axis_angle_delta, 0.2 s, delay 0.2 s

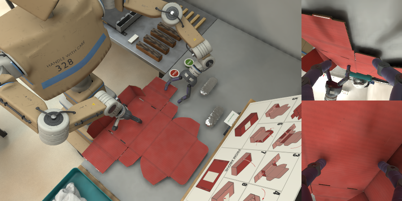R 356 16 22, 5 32 -95, -97 -21 -12, 97, tips 0 -56 146, 0 57 146. L 451 240 54, -21 -73 -65, 97 -6 -25, 76, tips 0 47 146, 0 -46 147. Base. Camera 736 -281 1070, -30 37 -88, 77 63 -1

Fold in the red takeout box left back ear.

right position: -0.1 -0.1 -0.3; rotation: 0.24 -0.97 0.08 5.0; gripper: 9.5; thumb: 0.0 0.1 0.0; index: 0.0 -0.2 0.1
left position: 0.0 -2.5 -2.6; rotation: 0.17 0.28 0.94 1.3; gripper: 7.6; thumb: 0.0 0.0 -0.1; index: 0.0 0.0 0.0
base: 0.0 0.0 0.0
